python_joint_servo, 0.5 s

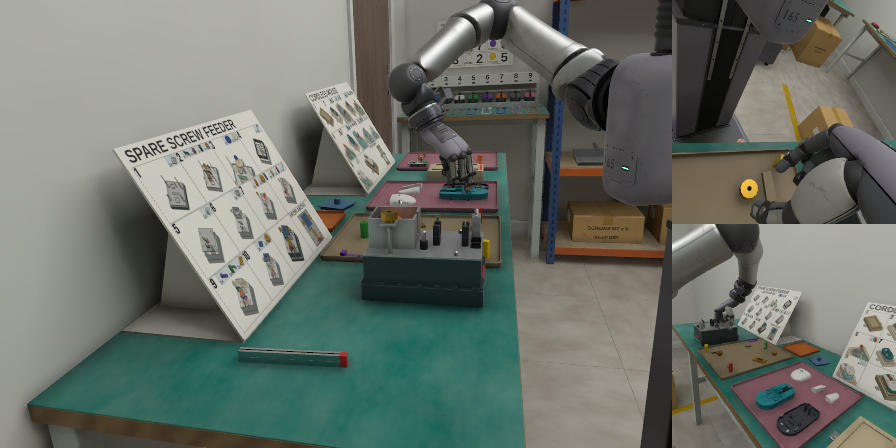R joints 149 50 26 118 -30 -72 -80, 328 -161 124, -17 -22 -96, -43 90 -13, 20, tips 12 17 104, 13 62 106, 6 37 62, -9 34 55. Torso joints 689. Base. Camera 614 802 369, -6 -95 -30, -99 8 -6
arm.servo_j([2.600, 0.866, 0.457, 2.053, -0.516, -1.263, -1.403])
arm.gripper.move(0.020)
arm.move_thumb(0.012, 0.017, 0.104)
arm.move_index(0.013, 0.062, 0.106)
arm.move_middle(0.006, 0.037, 0.062)
arm.move_ring(-0.009, 0.034, 0.055)
torso.move(0.689)
base.move(0.000, 0.000, 0.000)

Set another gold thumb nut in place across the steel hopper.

arm.servo_j([2.624, 0.969, 0.445, 2.148, -0.510, -1.211, -1.732])
arm.move_index(0.012, 0.061, 0.105)
arm.move_middle(0.005, 0.037, 0.062)
torso.move(0.690)
